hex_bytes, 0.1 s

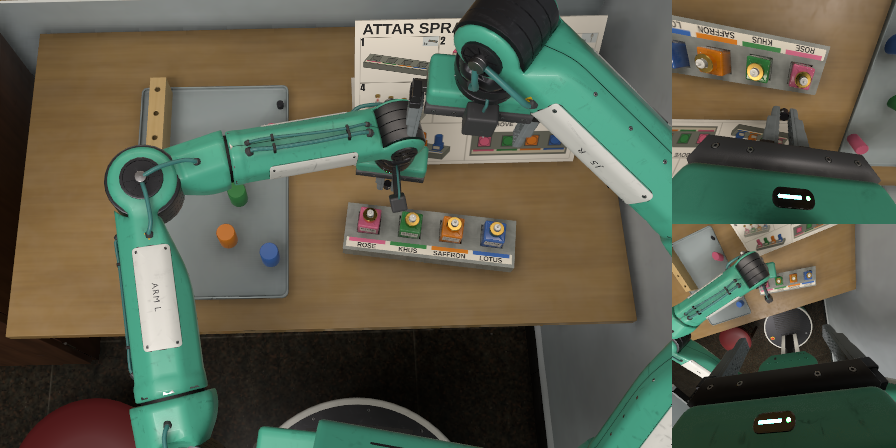R 148 783 376, -1 100 0, 99 1 -11, 110. L 89 1219 483, -1 100 -1, -99 -1 13, 13. Base. Camera 1344, 0 95 32, 100 0 0

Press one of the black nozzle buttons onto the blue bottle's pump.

7FF8047FF80080080000082769E7FE7F88038CFFFF800800800
